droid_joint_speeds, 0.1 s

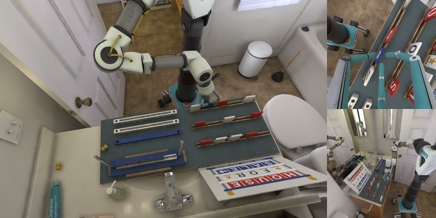R joints 62 57 -105 132 48 -57 101, 383 -102 101, 8 30 -95, 96 -28 0, 27, tips 0 -20 199, 17 10 199, -17 10 199. Torso joints 535. Base. Camera 737 -507 945, -45 16 -88, 42 90 -5

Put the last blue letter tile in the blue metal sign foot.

[-0.08, -0.04, -0.02, -0.09, -0.09, 0.06, 0.00, 0.84, 0.000, 0.000, 0.000, 0.000, 0.000, 0.000, 0.000, 0.000, 0.000, 0.000, 0.000, 0.000, 0.00]
